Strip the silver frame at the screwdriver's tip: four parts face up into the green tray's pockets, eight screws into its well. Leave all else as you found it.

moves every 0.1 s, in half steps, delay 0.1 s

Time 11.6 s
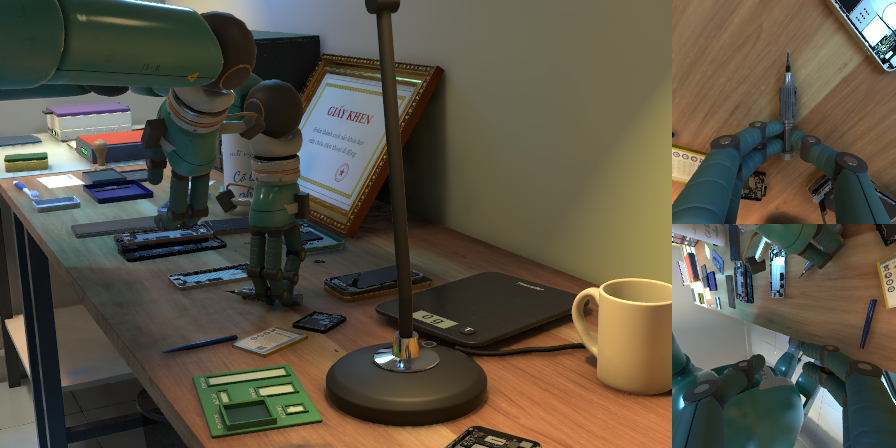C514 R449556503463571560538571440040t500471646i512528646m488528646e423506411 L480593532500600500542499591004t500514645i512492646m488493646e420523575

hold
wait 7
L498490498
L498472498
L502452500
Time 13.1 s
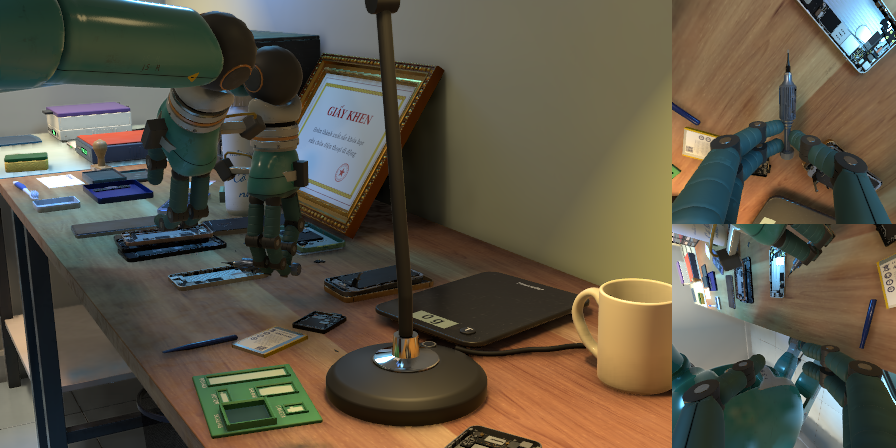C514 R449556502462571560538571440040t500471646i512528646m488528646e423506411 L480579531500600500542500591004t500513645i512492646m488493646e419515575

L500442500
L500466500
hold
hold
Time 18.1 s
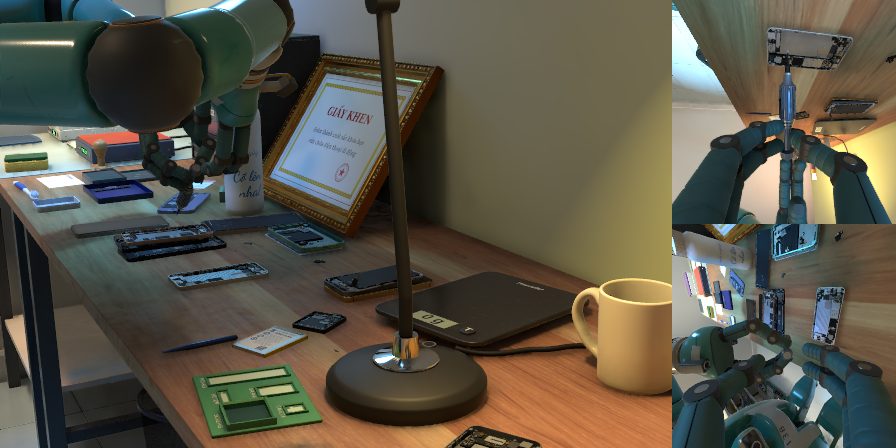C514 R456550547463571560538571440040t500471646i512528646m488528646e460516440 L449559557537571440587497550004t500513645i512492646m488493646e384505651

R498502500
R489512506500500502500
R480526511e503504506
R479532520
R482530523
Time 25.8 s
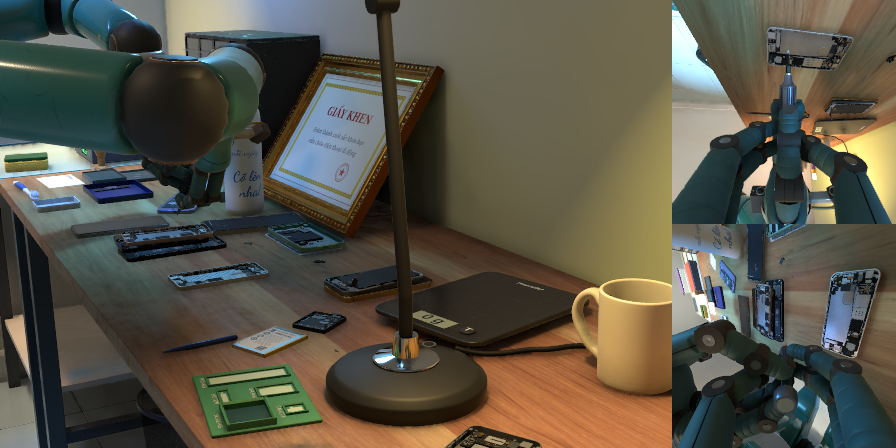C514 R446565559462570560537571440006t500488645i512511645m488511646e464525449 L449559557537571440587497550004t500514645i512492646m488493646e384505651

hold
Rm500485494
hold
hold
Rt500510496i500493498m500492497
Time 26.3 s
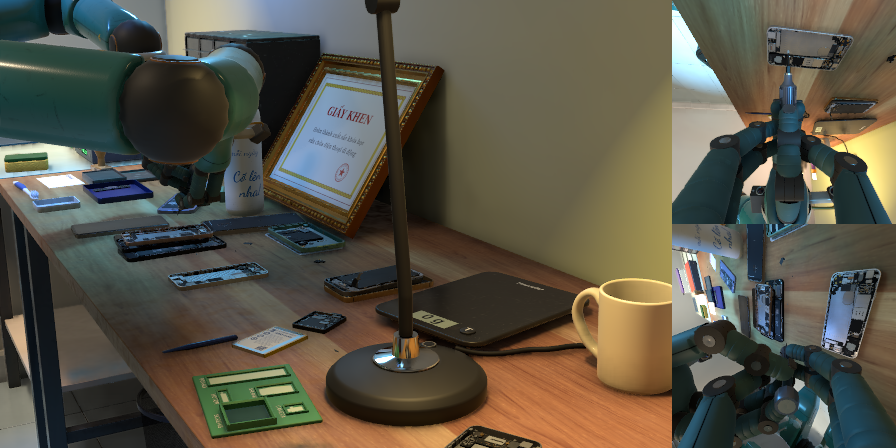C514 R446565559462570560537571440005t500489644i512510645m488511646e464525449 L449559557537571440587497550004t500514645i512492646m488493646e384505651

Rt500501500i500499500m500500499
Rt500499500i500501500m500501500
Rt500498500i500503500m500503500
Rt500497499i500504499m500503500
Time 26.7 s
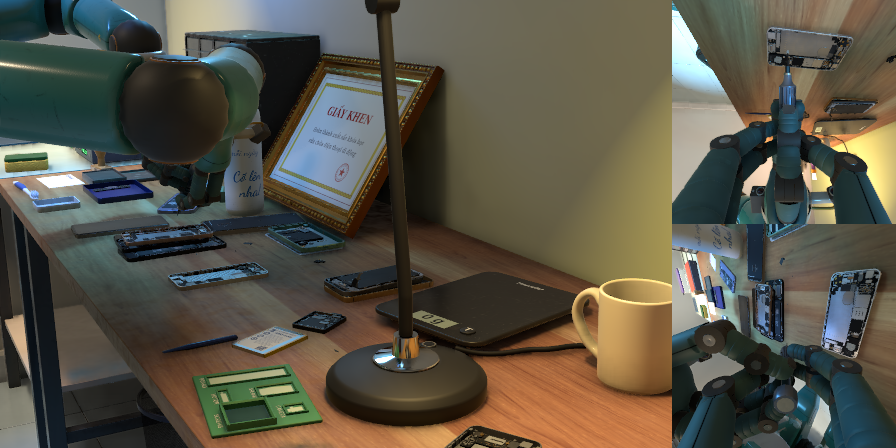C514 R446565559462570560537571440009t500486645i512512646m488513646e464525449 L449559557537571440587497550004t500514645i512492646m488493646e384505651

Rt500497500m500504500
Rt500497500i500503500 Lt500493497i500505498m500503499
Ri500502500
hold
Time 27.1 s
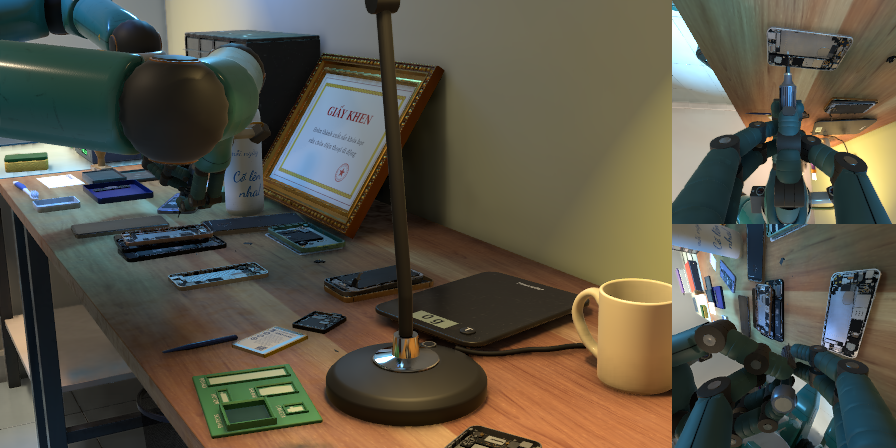C514 R446565559462570560537571440016t500483645i512516645m488517646e464525449 L449559557537571440587497550005t500514645i512492646m488493646e384505651

Rt500498500i500501501m500501500
Ri500502501m500501500
Rm500501500
Rm500501500
hold
R500500500498498500500
R498500500496496501500t500499500
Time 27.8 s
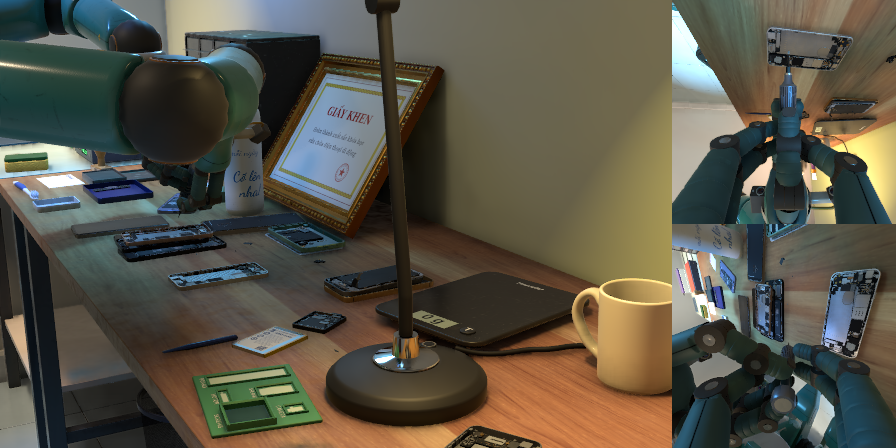C514 R446565559462570560537571440020t500481645i512518646m488518646e464525449 L449559557537571440587497550004t500514645i512492646m488493646e384505651

R498498500494496501500
hold
R500500500
hold
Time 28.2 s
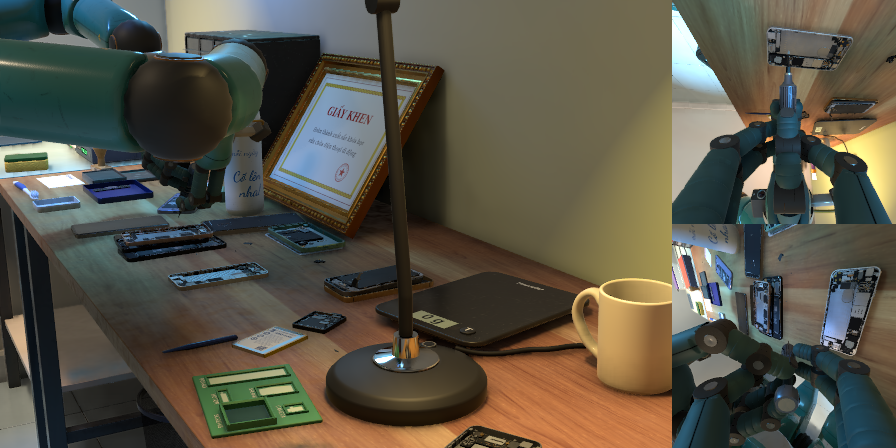C514 R446565559461572557538570439021t500480645i512518646m488518646e465524451 L449559557537571440587497550004t500514645i512492646m488493646e384505651

Rt500504500i500496500m500495500
hold
Ri500495500
Rt500504500i500495500m500495500
Ri500501500m500495500
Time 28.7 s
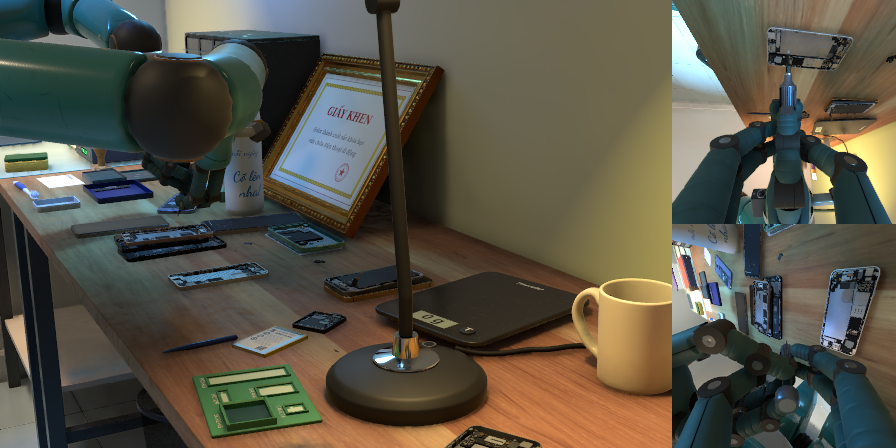C514 R446565559461572557538570439013t500484645i512514647m488514646e465525451 L449559557537571440587497550004t500514645i512492646m488493646e384505651

Rt500504501i500501500m500495500
Rt500499500i500499500m500499500
Rt500507497i500492498m500494497
Rt500514493i500486495m500488495
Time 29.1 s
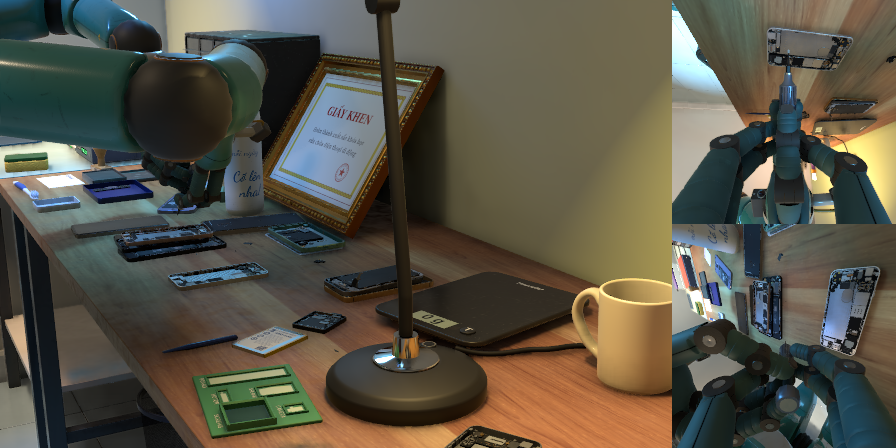C514 R446565559461572557538570439010t500486646i512514647m488511647e465525451 L449559557537571440587497550004t500514645i512492646m488493646e384505651

Rt500520490i500483493m500484493
Rt500514494i500489496m500490496
hold
hold
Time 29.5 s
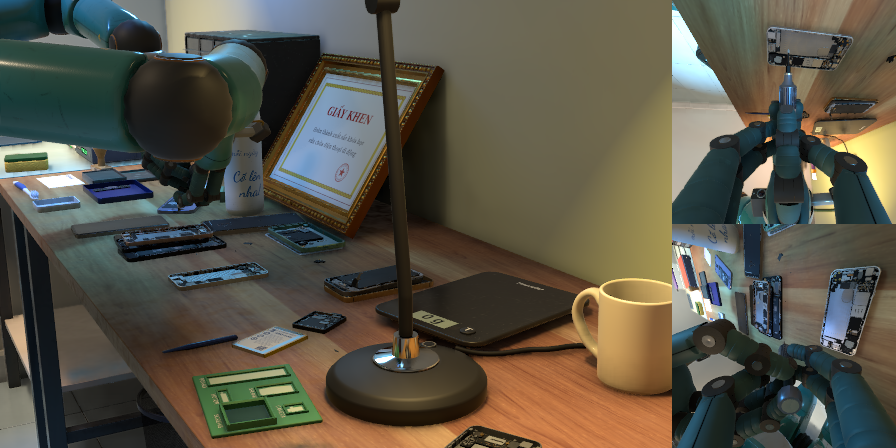C514 R446565559461572557538570439005t500488645i512512646m488508646e465525451 L449559557537571440587497550004t500514645i512492646m488493646e384505651

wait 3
Rt500507497i500494498m500496498
Rt500500499i500499500m500499500
Rt500498500i500501500m500501500
Rt500498500i500503500m500503500
Rt500497500i500504500m500504500
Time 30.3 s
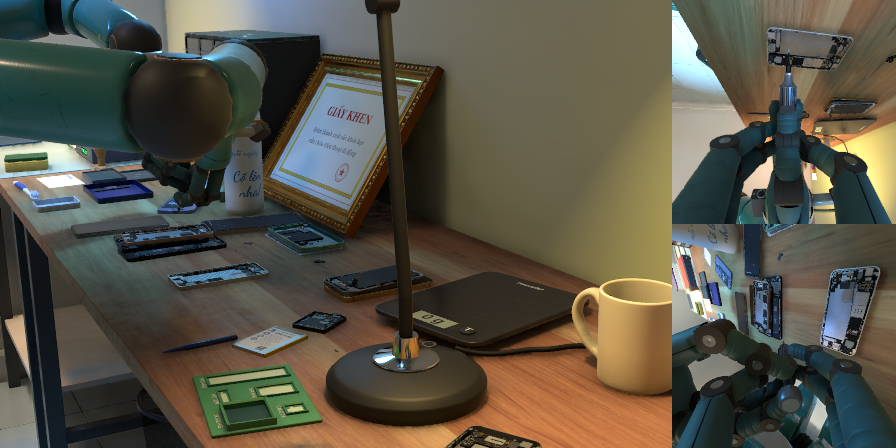C514 R446565559461572557538570439009t500485645i512513647m488510646e465525451 L449559557537571440587497550004t500514645i512492646m488493646e384505651

Rt500495500i500505500m500508500
Rt500496500i500505499m500509500
Ri500503500m500506501
Ri500501500m500503500
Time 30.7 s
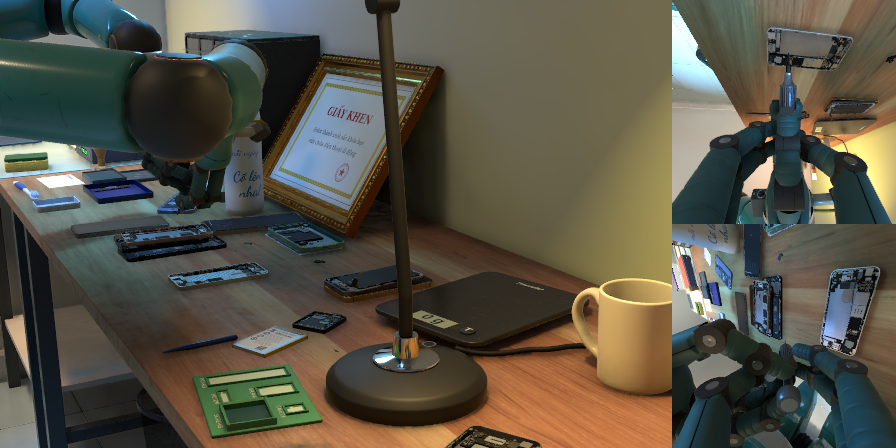C514 R446565559461572557538570439020t500481645i512518646m488517646e465525451 L449559557537571440587497550004t500514645i512492646m488493646e384505651

hold
Rt500500501
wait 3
R500500500502502500500
R500500500506504501500
R502500500508504501500
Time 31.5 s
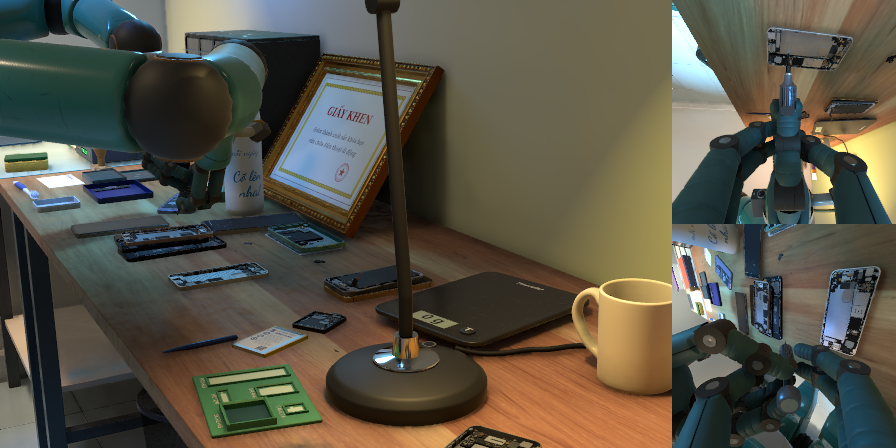C514 R446565559461571559537570439021t500481646i512519647m488519646e464525450 L449559557537571440587497550004t500514645i512492646m488493646e384505651

hold
hold
hold
Rt500506500i500495500m500496500
hold
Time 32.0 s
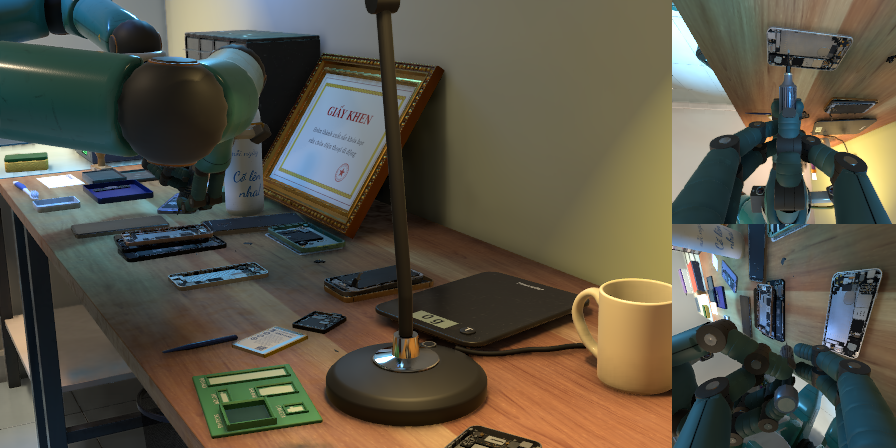C514 R446565559462569561536572441021t500481646i512519647m488519646e464525449 L449559557537571440587497550004t500514645i512492646m488493646e384505651

Rt500506500i500495500m500496500
Rt500506500i500495500m500496500
Rt500506500i500495500m500496500
Rt500500499i500499500m500496501
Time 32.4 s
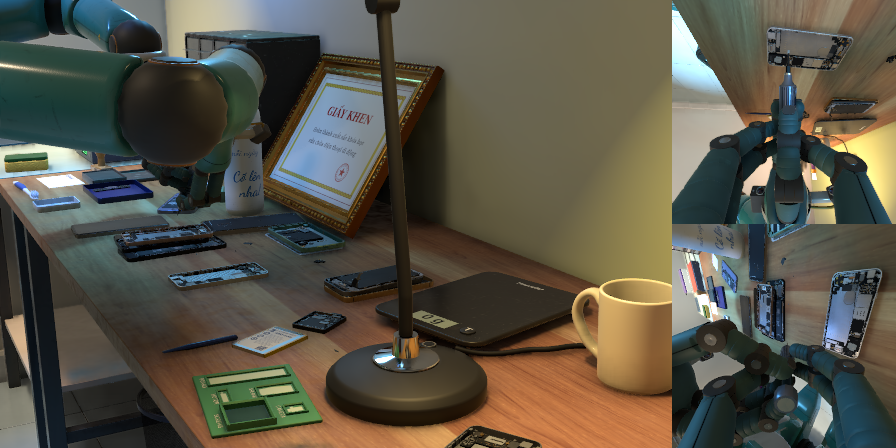C514 R446565559462569561536572441010t500487646i512514647m488515646e464525449 L449559557537571440587497550004t500514645i512492646m488493646e384505651

Rt500505497i500496498m500498499
Rt500513494i500490496m500492497
Rt500521490i500485494m500487494
Rt500522489i500484493m500485493
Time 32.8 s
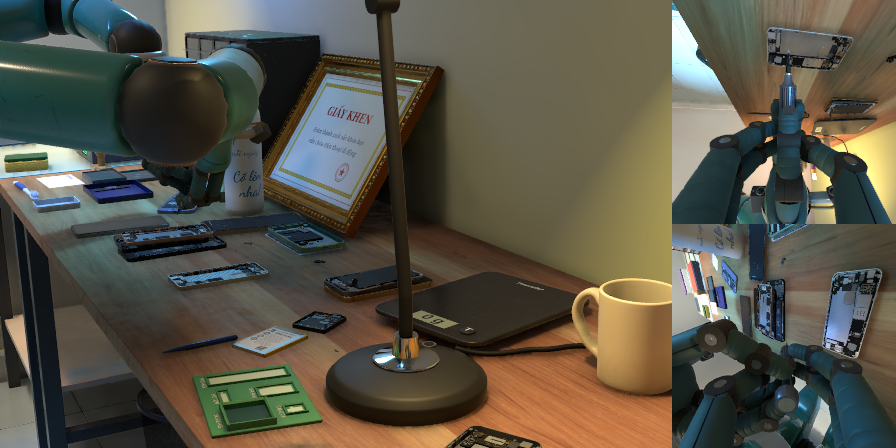C514 R446565559462569561536572441007t500488645i512512647m488513646e464525449 L449559557537571440587497550004t500514645i512492646m488493646e384505651

hold
R500500500i500485493m500485493
Rt500518491i500487495m500487495
Rt500515493i500490496m500490496
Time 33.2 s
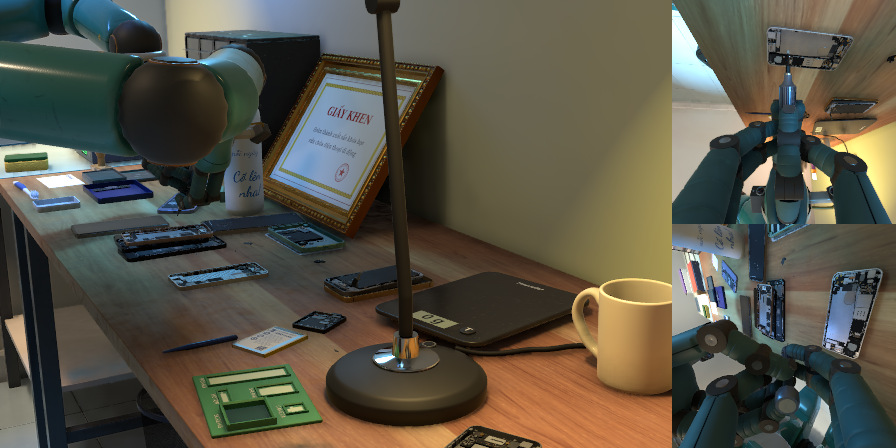C514 R446565559462569561536572441005t500490645i512511646m488512646e464525449 L449559557537571440587497550004t500514645i512491646m488493646e384505651

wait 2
Rt500508497i500495498m500494498
Rt500501500i500499500m500499500
Rt500499500i500501500m500501500
Rt500497500i500502500m500503500
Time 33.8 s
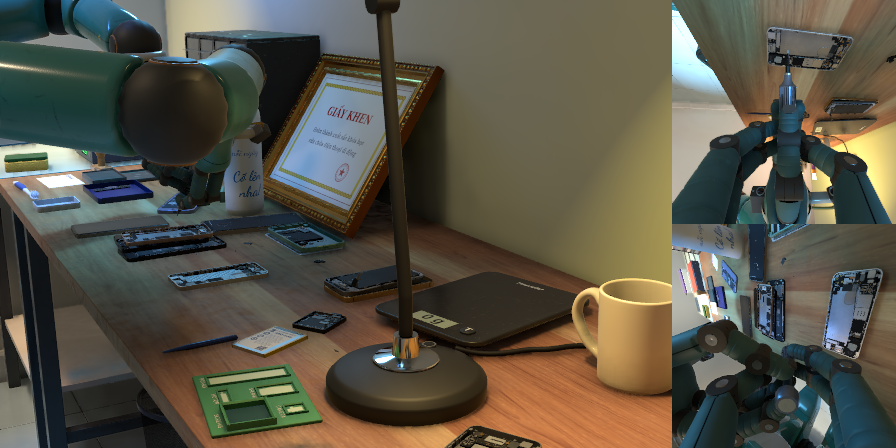C514 R446565559462569561536572441007t500489646i512512647m488513646e464525449 L449559557537571440587497550004t500514645i512491646m488493646e384505651

Rt500497499i500504499m500504499
Rt500493500i500506500m500506500
Rt500494500i500507500m500506500
Ri500504500m500503500
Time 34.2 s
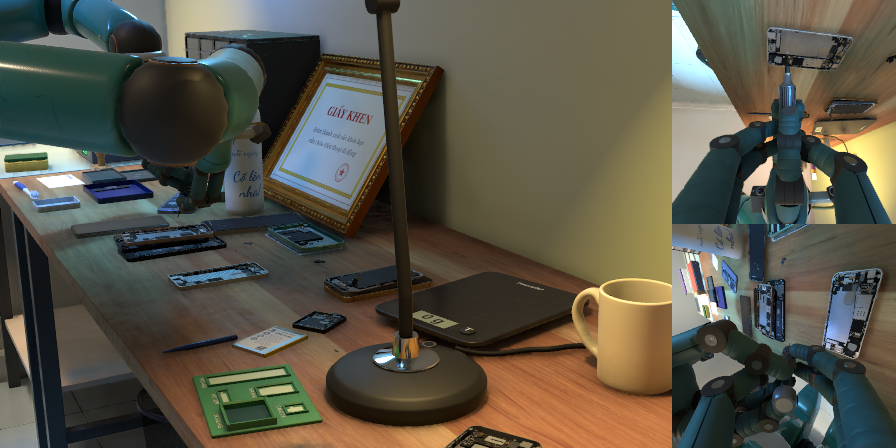C514 R446565559462569561536572441017t500483646i512517646m488518646e464525449 L449559557537571440587497550004t500514645i512491646m488493646e384505651

Ri500501500m500499500
hold
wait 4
R500500500498500498500
R500500500493498497500
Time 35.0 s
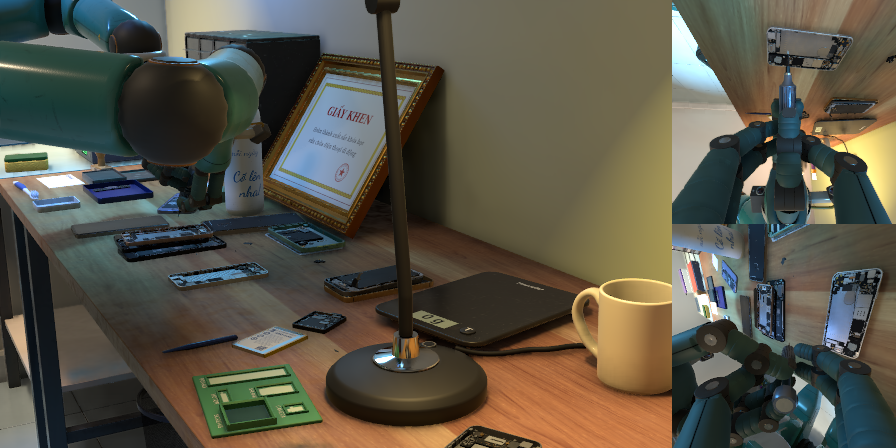C514 R446565559462570561537572441021t500481646i512519646m488518646e464525449 L449559557537571440587497550004t500514645i512491646m488493646e384505651

R498500500493498497500
hold
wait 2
Rt500506500i500495500m500496500
hold
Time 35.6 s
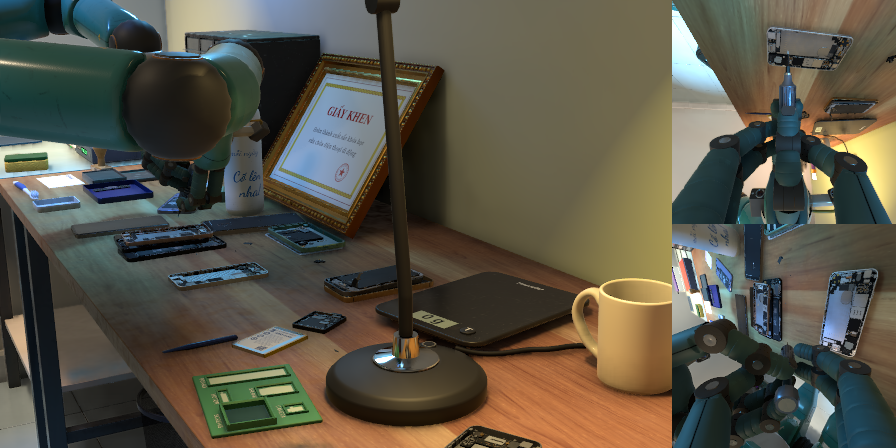C514 R446565559463572558538569439021t500481646i512519646m488518646e464524450 L449559557537571440587497550004t500514645i512491646m488493646e384505651

Rm500496500
Rt500506500i500495500m500496500
Rt500505500i500495500m500496500 Li500505499m500505498
Rt500501500i500499500m500496500
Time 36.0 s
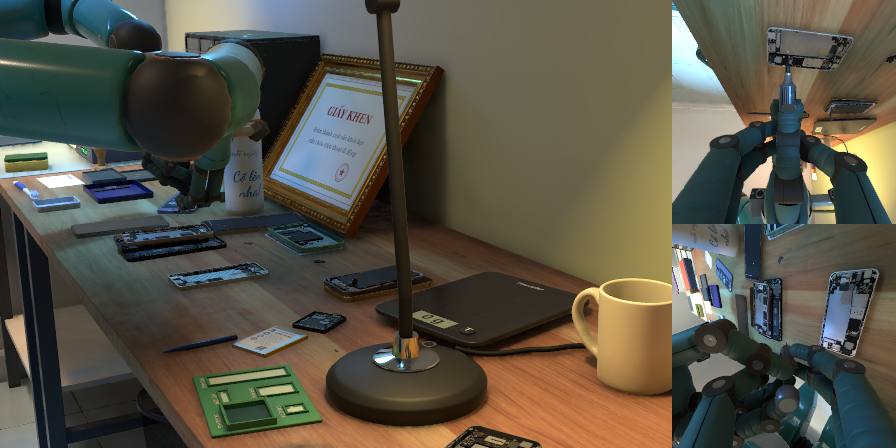C514 R446565559463572558538569439010t500487646i512514647m488514646e464524450 L449559557537571440587497550004t500514645i512491646m488493646e384505651

Rt500505498i500496499m500497499
Rt500513494i500490496m500492497
Rt500520489i500485493m500486493
Rt500518490m500487494
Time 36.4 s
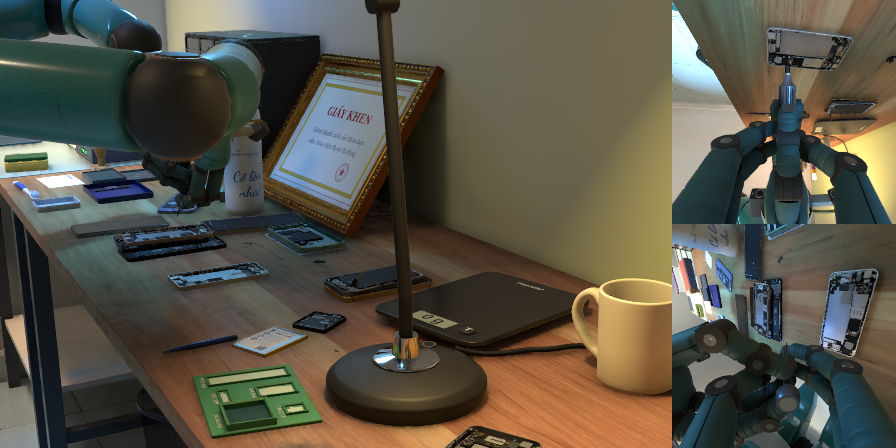C514 R446565559463572558538569439007t500488646i512513647m488513647e464524450 L449559557537571440587497550004t500514645i512491647m488493646e384505651

Rt500518491i500486494m500487494
Rm500487495
hold
Rt500514494i500489496m500489496
hold
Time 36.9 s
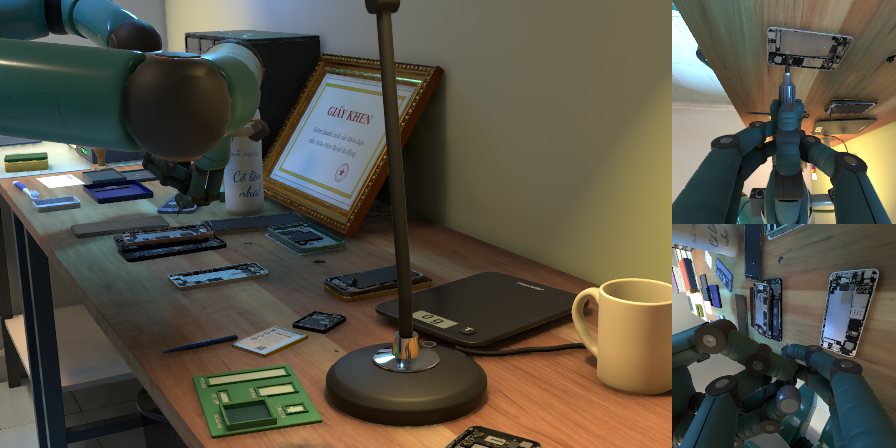C514 R446565559463572558538569439005t500490645i512512646m488512646e464524450 L449559557537571440587497550004t500514645i512491647m488493646e384505651

hold
Rt500515493
Lt500497499i500503499m500502499
Lt500501500i500501500m500501500
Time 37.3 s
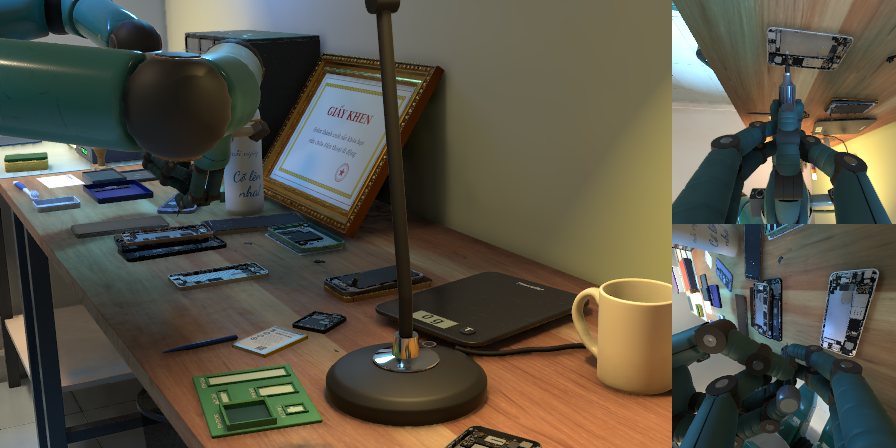C514 R446565559463572558538569439006t500490645i512512646m488512646e464524450 L449559557537571440587497550005t500514645i512491647m488493646e384505651

Lt500502500i500498500m500498500
Lt500502500i500497500m500497500
Lt500503500i500496500m500495500
Lt500508500i500489500m500489500
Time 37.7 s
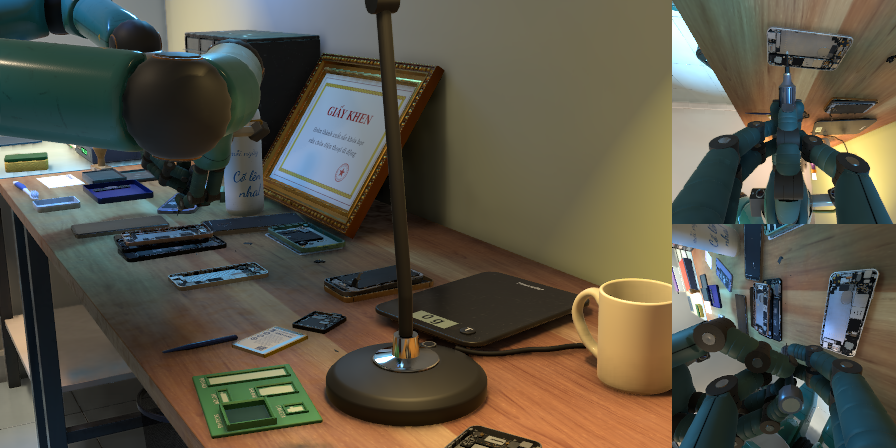C514 R446565559463572558538569439006t500490645i512512646m488512646e464524450 L449559557537571440587497550010t500516645i512489647m488490646e384505651

Lt500514500i500483499m500482500
Lt500511500
Lt500506500i500491500
hold
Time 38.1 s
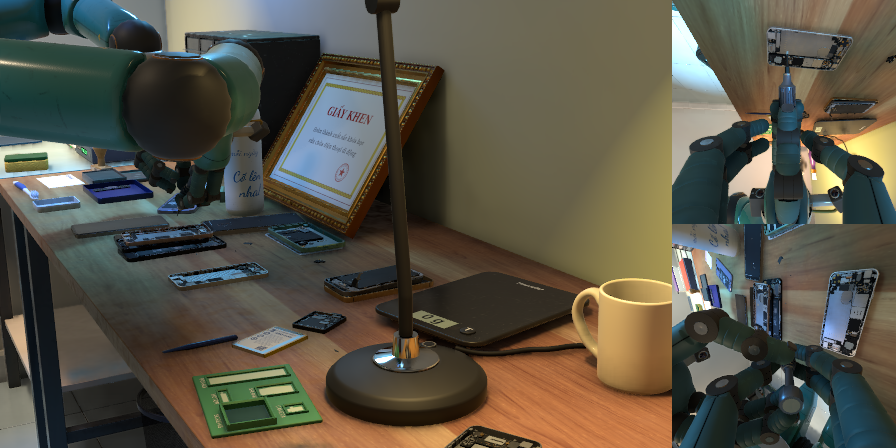C514 R446565559463572558538569439006t500490645i512512646m488512646e464524450 L449559557537571440587497550038t500529645i512473646m488474646e384505651

hold
hold
hold
Lm500500501
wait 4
L495492507
L489480518
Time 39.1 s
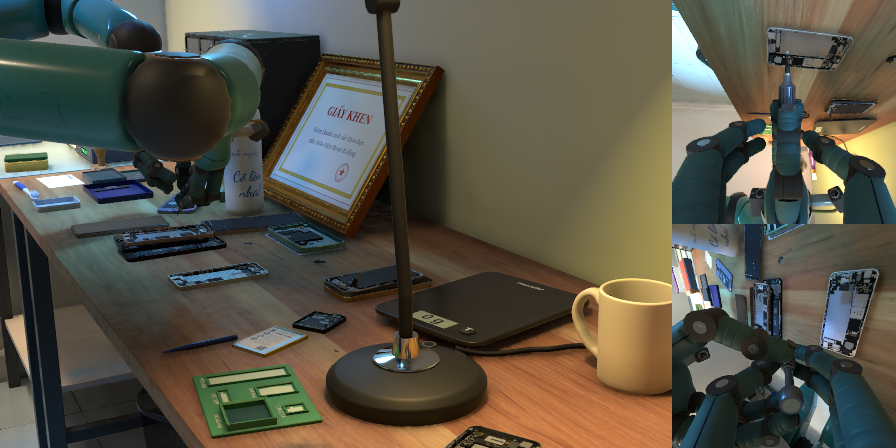C514 R446565559463572558538569439006t500490645i512512646m488512646e464524450 L449559557537571440587497550040t500529645i512472647m488472647e384505651

R500500500 L482468527
L481462532
L479460534
L479460534
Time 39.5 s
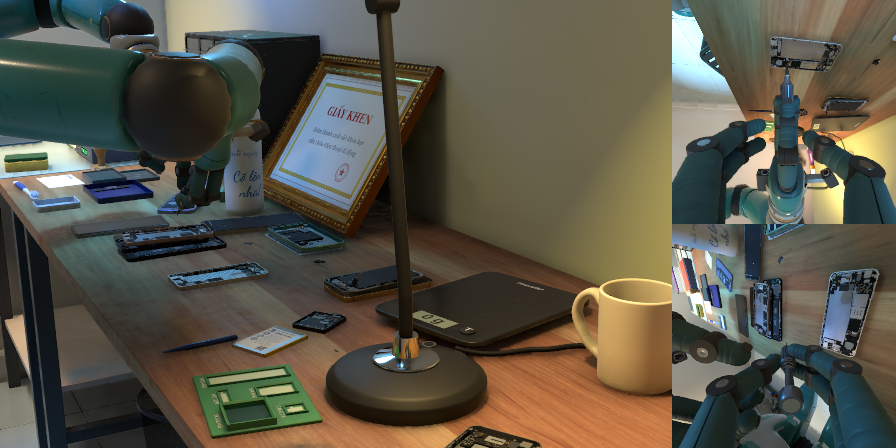C514 R446565559463572558538569439006t500490645i512512646m488512646e464524450 L444551564537571440587496550040t500529645i512472647m488472647e375501656

L481462533
L483464529
L485472523
Le485490505
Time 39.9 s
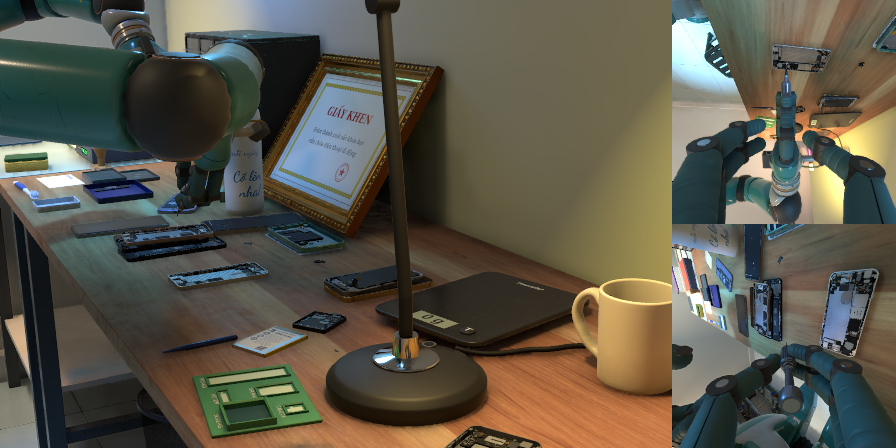C514 R446565559463572558538569439006t500490645i512512646m488512646e464524450 L440543570537571440587497550040t500529645i512472647m488472647e367498659

hold
hold
hold
R509498503491490495500 L503504508506514499500t500495500i500505500m500506500
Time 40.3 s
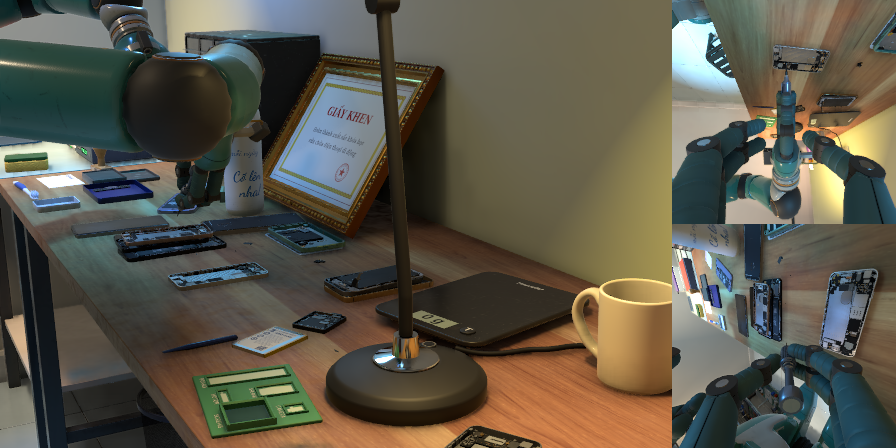C514 R446565559463572558538569439006t500490645i512512646m488512646e464524450 L440543570537571440587497550040t500529645i512472647m488472647e367498659

R515496506482480489500 L504506513510528500500
R519496507479476485500 L505508515510534500500i500505500m500506500
R519496507481476483500 L504508513510534498500t500495500i500505500m500506500
R519496505481474483500 L504506513510534498500i500505500m500506500
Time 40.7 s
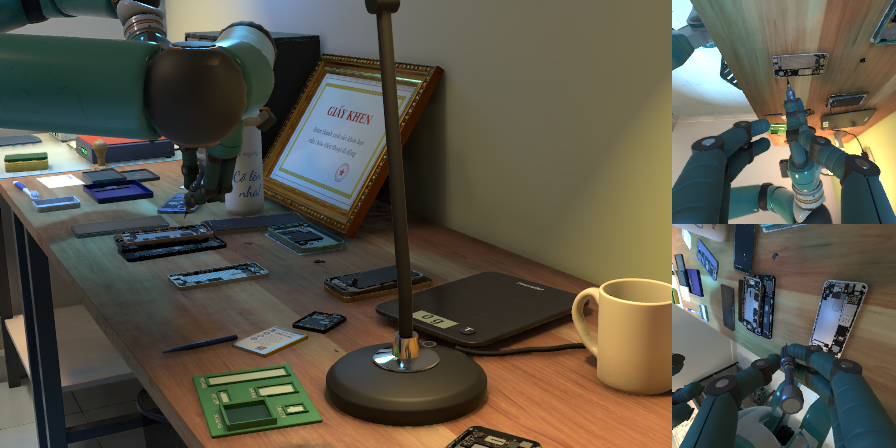C514 R449565560462581544552559438006t500490645i512512646m488512646e467523458 L441544573525575439595494532029t500524645i512477647m488478647e370500658

R519496505481474483500 L504506513510534498500t500496500i500505500m500506500
R519498507483476481500t500514494i500488495m500488495 L502508514510534496500t500496500i500505500m500506500
R517498507485476480500 L502508514510534496500t500496500i500505500m500506500
R517496505485476480500 L504508513510534496500t500496501i500505500m500506500
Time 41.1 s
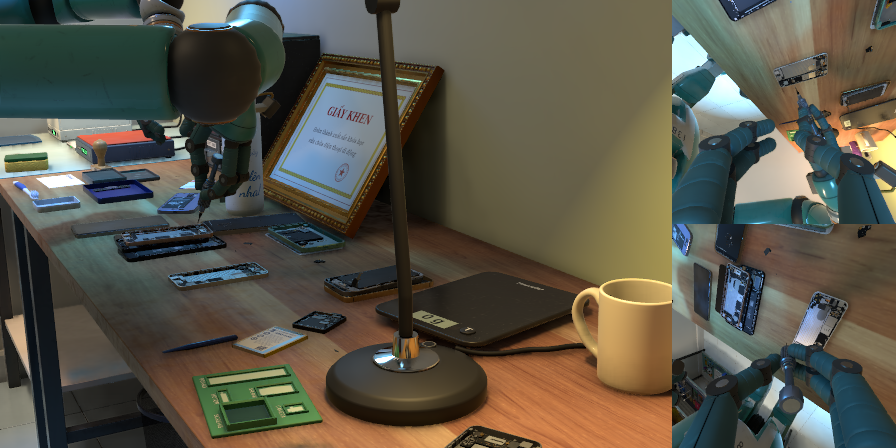C514 R454565561468592524572540444006t500490645i512512646m488512646e470518472 L441546576510580440599490503017t500518645i512484647m488486647e376504656

R517496505485476480500 L504508513510536496500t500496501i500505500m500506500
R519496505486476478500 L504508513509534494500t500495500i500505500m500506500
R517498505488476478500 L504508513509534492500t500494500i500506500m500506500e520496487
R515498506490476477500 L502508514509534492500t500494500i500506500m500505500e520498487
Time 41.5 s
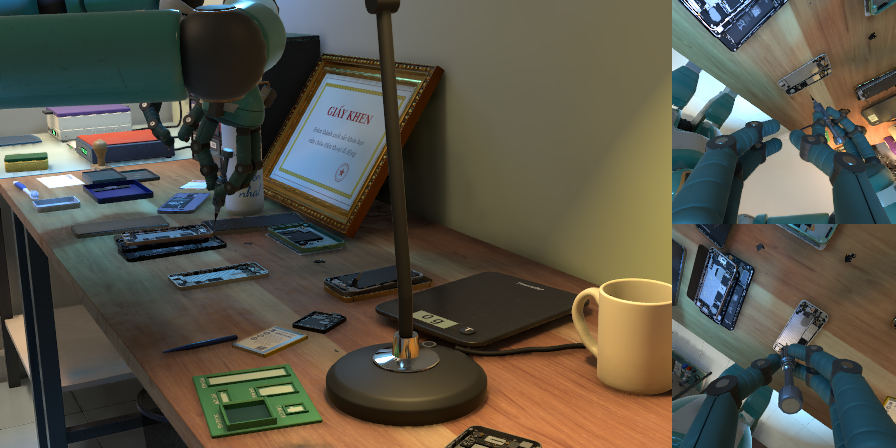C514 R458564561478597511585525453006t500490645i512512646m488512646e470515479 L442548579499583444597488480007t500514646i512488647m488492647e380505654

R515500504490476477500 L502506514509534492500t500494500i500506500e520502487
R513504504490474475500 L504508512509534492500t500494499m500502499e520504487
R513506504492476477500 L504506512507534493500t500496498i500503498m500503498e518500487
R511520504495484485500 L502508514507534493500t500493497i500506497m500506497
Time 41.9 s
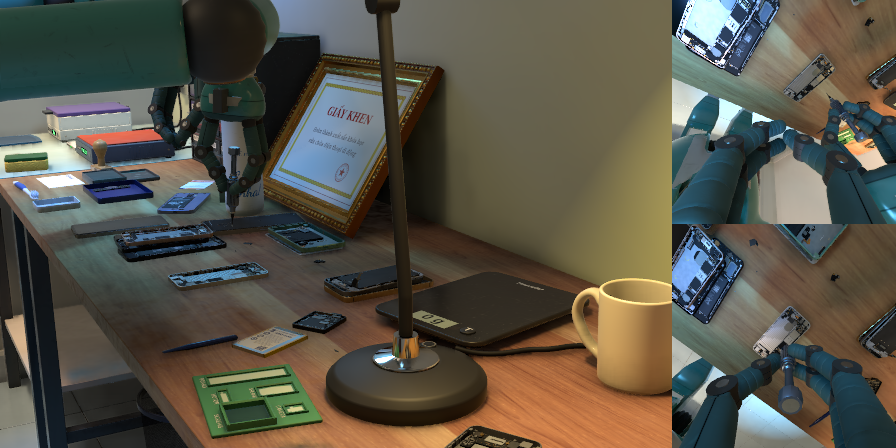C514 R461565562494600502595506469006t500490645i512512646m488512646e470511486 L442549582490587451588485455000t500507646i512495647m488496647e384505651

R512534502496492490500 L502508514507534491500t500490495i500508496m500508496
R508540501 L504508512507534491500t500493497i500505498m500506498
R502540500e500514500 L502508514505534491500t500499499i500501500m500501499
R500526500e500506498 L502506512504534489500m500501500
